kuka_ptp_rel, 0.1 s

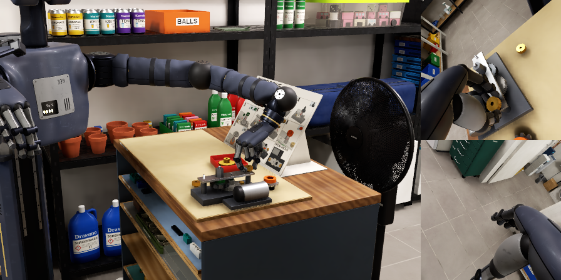R joints 3 113 15 121 96 -62 39, 454 -354 306, 0 0 -100, 100 0 0, 96, tips 15 -12 123, 21 106 124, 4 106 125, -13 107 122, -28 104 102. L joints 87 37 -95 45 127 -98 -114, 586 307 95, 1 0 -100, 53 85 1, 18, tips 13 -30 124, 24 -63 126, 6 -64 125, -10 -43 56, -22 -42 51. Torso joints 664. Base. Camera 1283 -883 590, -55 78 -29, 82 58 0

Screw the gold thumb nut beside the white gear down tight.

R: PTP_REL {A1 -0.03, A2 -0.04, A3 -0.03, A4 -0.06, A5 -0.01, A6 0.02, A7 -0.07}
L: PTP_REL {A1 -0.02, A2 -1.21, A3 -0.09, A4 -1.60, A5 -0.89, A6 -1.66, A7 -2.58}
L: GRIP(3.2)
L: SET_thumb({thumb_x 0.6, thumb_y 4.1, thumb_z 1.0})
L: SET_index({index_x 0.7, index_y -2.6, index_z 0.5})
L: SET_middle({middle_x -0.5, middle_y -2.4, middle_z 0.5})
